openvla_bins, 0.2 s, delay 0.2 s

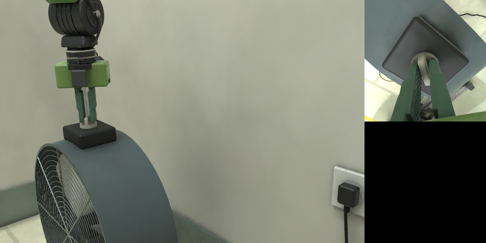R -216 3 939, 4 96 28, 100 -4 0, 14. Camera 788, -4 -96 -28

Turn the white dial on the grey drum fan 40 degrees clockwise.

127 123 126 128 128 128 58
